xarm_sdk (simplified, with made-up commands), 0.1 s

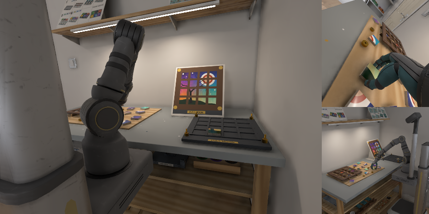R 411 228 25, 0 0 -100, 40 92 0, 43, tips 13 12 104, 18 68 105, 3 68 105. Base. Camera -298 -327 273, 91 36 -22, 35 -93 -6
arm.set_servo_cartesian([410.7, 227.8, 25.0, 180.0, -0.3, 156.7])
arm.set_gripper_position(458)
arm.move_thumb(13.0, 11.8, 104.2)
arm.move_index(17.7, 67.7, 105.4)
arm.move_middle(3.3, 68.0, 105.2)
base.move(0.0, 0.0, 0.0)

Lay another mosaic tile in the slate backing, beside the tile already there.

arm.set_servo_cartesian([415.8, 220.9, 54.4, 179.8, 0.4, 155.7])
arm.set_gripper_position(304)
arm.move_thumb(13.9, 23.6, 102.5)
arm.move_index(17.1, 58.8, 104.5)
arm.move_middle(3.4, 62.4, 104.4)
